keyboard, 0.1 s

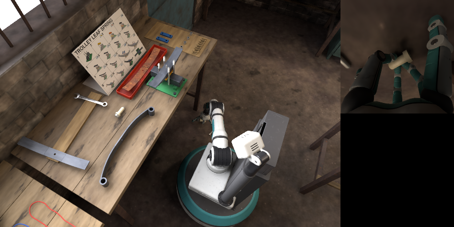R 311 1908 1113, -4 100 2, 31 0 95, 17, tips 0 -14 146, 96 -31 142, 10 15 145, -9 15 145, -97 -32 142. Base. Camera 1923, 0 85 53, 100 0 0

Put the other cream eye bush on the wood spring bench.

> x15
